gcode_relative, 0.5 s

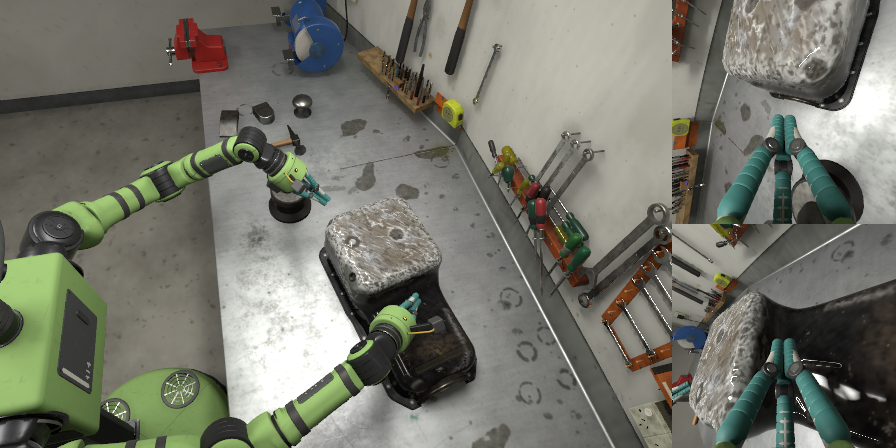R 784 -9 145, 67 61 -43, 57 -79 -23, 2. L 644 293 164, 69 -31 -65, -60 -76 -27, 2. Camera 486 -376 1042, 16 55 -82, 97 -22 4

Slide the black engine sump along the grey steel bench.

T1 G91 G1 X0.0 Y0.0 Z0.0 A0.0 B0.0 C0.0 S0.0
T2 G91 G1 X65.7 Y-1.0 Z-43.1 A0.7 B0.4 C-0.6 S0.0
